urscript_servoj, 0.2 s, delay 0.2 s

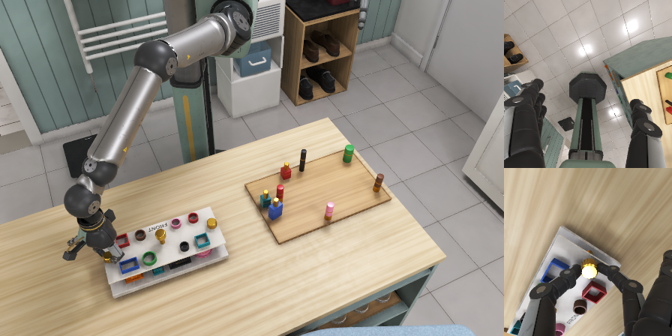R joints 44 122 -134 53 -7 59 -93, -169 -847 87, 1 0 -100, -92 40 -1, 20, tips 0 -17 145, 23 104 128, 0 21 149, -23 102 129. L joints 143 10 -118 97 -67 50 -96, 485 29 315, 0 0 -100, 0 -100 0, 126, tips 0 76 145, 23 -74 147, 0 -74 147, -23 -74 147. Torso joints 724. Base. Camera 255 -1425 1122, -6 66 -75, 100 10 0
servoj([0.7664, 2.1210, -2.3376, 0.9337, -0.1200, 1.0267, -1.6308]) # right
rq_move(214) # right
set_thumb([0.000, -0.017, 0.145]) # right
set_index([0.023, 0.104, 0.128]) # right
set_middle([0.000, 0.021, 0.149]) # right
set_ring([-0.023, 0.102, 0.129]) # right
servoj([2.4951, 0.1761, -2.0674, 1.6885, -1.1665, 0.8657, -1.6827]) # left
rq_move(0) # left
set_thumb([0.000, 0.076, 0.145]) # left
set_index([0.023, -0.074, 0.147]) # left
set_middle([0.000, -0.074, 0.147]) # left
set_ring([-0.023, -0.074, 0.147]) # left
set_torso([0.724])
set_base([0.000, 0.000, 0.0000])

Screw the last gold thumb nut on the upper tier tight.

servoj([0.8958, 2.1313, -2.2040, 0.8568, -0.5984, 0.9861, -1.1458]) # right
rq_move(243) # right
set_thumb([0.000, -0.009, 0.142]) # right
set_index([0.023, 0.103, 0.128]) # right
set_middle([0.000, 0.016, 0.148]) # right
servoj([2.4939, 0.1794, -2.0673, 1.6919, -1.1654, 0.8629, -1.6816]) # left
